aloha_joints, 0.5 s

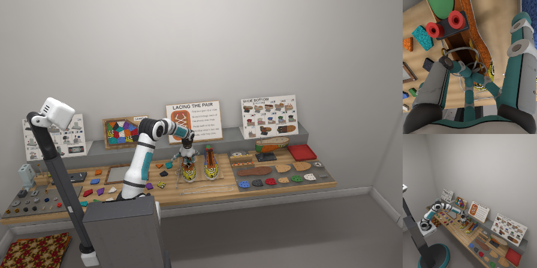R joints 31 35 95 13 45 123, 593 -275 106, 17 8 -98, -94 -29 -19, 1, tips 0 -10 133, 102 -33 138, 7 9 133, -4 3 134, -101 -33 138. Torso joints 693. Base. Camera -833 -279 1203, 85 -6 -53, -10 -99 -5
[0.543, 0.602, 1.650, 0.221, 0.792, 2.148, 0.01, 0.000, -0.010, 0.133, 0.102, -0.033, 0.138, 0.007, 0.009, 0.133, -0.004, 0.003, 0.134, -0.101, -0.033, 0.138, 0.693, 0.000, 0.000, 0.000]

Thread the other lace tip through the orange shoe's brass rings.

[0.503, 0.580, 1.693, 0.086, 0.701, 2.353, 0.00, 0.000, -0.007, 0.131, 0.102, -0.034, 0.138, 0.005, 0.008, 0.131, -0.001, 0.001, 0.132, -0.100, -0.033, 0.139, 0.693, 0.000, 0.000, 0.000]
